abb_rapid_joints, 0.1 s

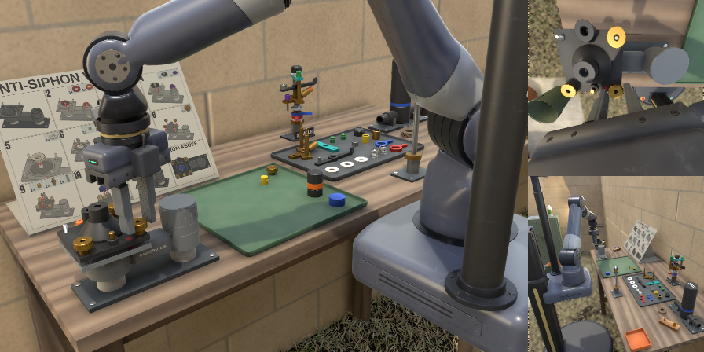R joints -64 42 70 -1 68 48, 288 472 120, 1 -1 -100, 29 -96 1, 30. Torso joints 502. Base. Camera -346 723 443, 74 -56 -37, -62 -79 -4
MoveAbsJ [-64.4,42.2,69.5,-0.5,68.3,47.5], vmax, fine, tool0;
g_MoveTo 29.9;
Set_torso [501.6];
Set_base [0.0,0.0,0.0];

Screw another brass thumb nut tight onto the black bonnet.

MoveAbsJ [-64.4,42.0,69.7,-0.5,68.0,19.8], vmax, fine, tool0;
Set_base [-0.1,0.1,0.0];
